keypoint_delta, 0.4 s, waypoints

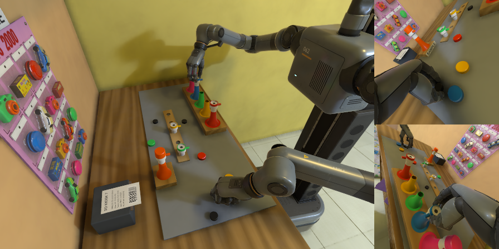R 35 478 923, 2 100 -3, -58 -2 -81, 25, tips 17 27 123, 26 69 124, 6 68 124, -14 43 56. L 110 602 325, -1 100 -1, 93 1 -36, 25, tips 17 -26 124, 26 -70 126, 6 -66 125, -13 -40 67. Base. Camera 626, -2 65 76, 100 3 0

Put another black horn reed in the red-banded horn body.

R496521501494500488511501512t505539482i498480493m500480491r500500500 L500504499480500509524501493t501483495i499515497m500509497r500500497 B500500500
